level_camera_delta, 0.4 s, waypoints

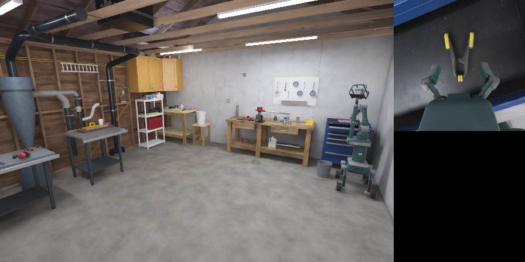R 2842 806 3609, 45 81 38, 65 0 -76, 70. Base. Camera 932, 0 24 97, 100 1 0

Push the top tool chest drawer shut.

R450494472498491502480 B500500500
